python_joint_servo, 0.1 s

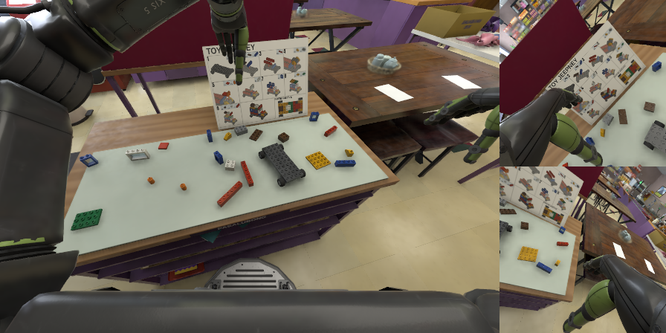R joints 61 102 -34 115 98 -76 22, 367 -435 228, 0 7 -100, 100 -2 0, 96, tips 15 -12 123, 21 106 124, 4 106 125, -13 107 122, -28 104 102. L joints 109 15 -78 78 -108 93 -120, 561 24 288, 0 0 -100, -100 0 0, 96, tips 15 12 123, 21 -106 124, 4 -106 125, -13 -107 122, -28 -104 102. Torso joints 271. Base. Head 0 52. Camera 96 -2 473, 61 0 -79, 0 -100 0
right.servo_j([1.058, 1.777, -0.595, 2.013, 1.708, -1.322, 0.378])
right.gripper.move(0.096)
right.move_thumb(0.015, -0.012, 0.123)
right.move_index(0.021, 0.106, 0.124)
right.move_middle(0.004, 0.106, 0.125)
right.move_ring(-0.013, 0.107, 0.122)
right.move_little(-0.028, 0.104, 0.102)
left.servo_j([1.909, 0.269, -1.356, 1.357, -1.887, 1.630, -2.095])
left.gripper.move(0.096)
left.move_thumb(0.015, 0.012, 0.123)
left.move_index(0.021, -0.106, 0.124)
left.move_middle(0.004, -0.106, 0.125)
left.move_ring(-0.013, -0.107, 0.122)
left.move_little(-0.028, -0.104, 0.102)
torso.move(0.271)
base.move(0.000, 0.000, 0.000)
head.move(0.000, 0.908)

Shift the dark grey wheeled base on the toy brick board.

right.servo_j([1.232, 1.745, -0.804, 2.032, 1.675, -1.299, 0.364])
left.servo_j([1.910, 0.269, -1.356, 1.356, -1.887, 1.631, -2.096])
